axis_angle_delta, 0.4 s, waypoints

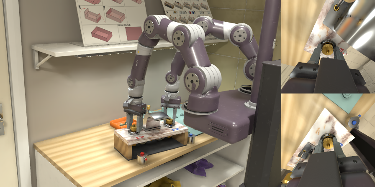R 386 -17 124, 0 0 -100, -76 -65 0, 34. L 420 184 124, -1 0 -100, -98 -21 1, 45. Base. Camera -564 1046 686, 71 -64 -29, -66 -75 4

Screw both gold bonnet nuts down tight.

right position: -0.1 0.1 0.0; rotation: 0.00 0.00 1.00 47.3; gripper: 4.9
left position: 0.0 0.0 0.0; rotation: 0.00 0.00 1.00 47.2
base: 0.0 0.0 0.0
